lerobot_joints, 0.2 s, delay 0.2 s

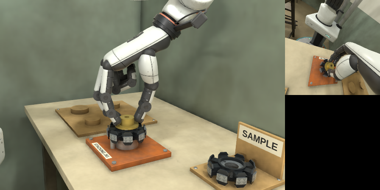R joints -22 27 98 -20 108 166, 438 194 84, 0 -1 -100, -100 6 0, 26, tips 20 43 176, 34 91 178, 10 91 177, -14 59 80, -31 59 73. Torso joints 467. Camera 374 -414 290, 15 95 -26, 99 -15 2
{"j1.pos": -22.1, "j2.pos": 27.3, "j3.pos": 98.5, "j4.pos": -19.6, "j5.pos": 107.6, "j6.pos": 166.3, "grip.pos": 19, "thumb_x.pos": 19.8, "thumb_y.pos": 43.0, "thumb_z.pos": 176.4, "index_x.pos": 33.5, "index_y.pos": 90.9, "index_z.pos": 177.8, "middle_x.pos": 9.6, "middle_y.pos": 90.7, "middle_z.pos": 177.2, "ring_x.pos": -14.4, "ring_y.pos": 59.1, "ring_z.pos": 80.0, "little_x.pos": -31.1, "little_y.pos": 59.1, "little_z.pos": 72.6, "t1.pos": 466.7}

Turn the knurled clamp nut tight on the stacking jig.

{"j1.pos": -31.0, "j2.pos": 27.5, "j3.pos": 97.8, "j4.pos": -38.4, "j5.pos": 112.1, "j6.pos": 140.3, "grip.pos": 24, "thumb_x.pos": 19.9, "thumb_y.pos": 39.4, "thumb_z.pos": 176.4, "index_x.pos": 33.5, "index_y.pos": 93.9, "index_z.pos": 177.8, "middle_x.pos": 9.5, "middle_y.pos": 93.0, "middle_z.pos": 177.2, "ring_x.pos": -14.6, "ring_y.pos": 59.1, "ring_z.pos": 79.7, "little_x.pos": -30.5, "little_y.pos": 59.1, "little_z.pos": 72.6, "t1.pos": 466.7}
